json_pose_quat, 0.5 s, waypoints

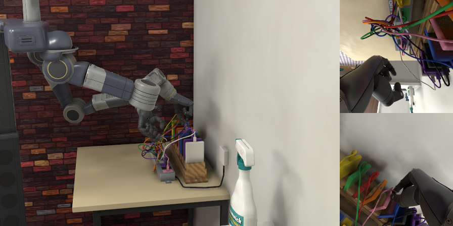R 621 -75 196, 8 -6 -99, 99 -9 9, 0, tips 15 39 125, 17 53 126, 7 43 68, -10 40 60, -21 40 54. L 483 -145 189, 25 -97 -1, 38 9 92, 10, tips 17 -29 106, 17 -65 108, 6 -43 74, -10 -41 65, -22 -39 59. Base. Camera -204 -1754 739, 40 88 -26, 91 -41 -1
{"right": {"position": [0.621, -0.075, 0.196], "rotation": [0.050, 0.737, 0.674, 0.011], "gripper": 0.000, "thumb": [0.015, 0.039, 0.125], "index": [0.017, 0.053, 0.126], "middle": [0.007, 0.043, 0.068], "ring": [-0.010, 0.040, 0.060], "little": [-0.021, 0.040, 0.054]}, "left": {"position": [0.483, -0.145, 0.189], "rotation": [0.700, 0.674, 0.228, -0.055], "gripper": 0.010, "thumb": [0.017, -0.029, 0.106], "index": [0.017, -0.065, 0.108], "middle": [0.006, -0.043, 0.074], "ring": [-0.010, -0.041, 0.065], "little": [-0.022, -0.039, 0.059]}, "base": [0.000, 0.000, 0.000]}

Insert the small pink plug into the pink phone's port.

{"right": {"position": [0.625, -0.084, 0.195], "rotation": [-0.016, 0.738, 0.674, 0.035], "thumb": [0.016, 0.050, 0.121], "index": [0.018, 0.041, 0.122], "middle": [0.007, 0.044, 0.063], "ring": [-0.010, 0.042, 0.056], "little": [-0.021, 0.041, 0.051]}, "left": {"index": [0.018, -0.065, 0.108], "ring": [-0.010, -0.041, 0.066]}}
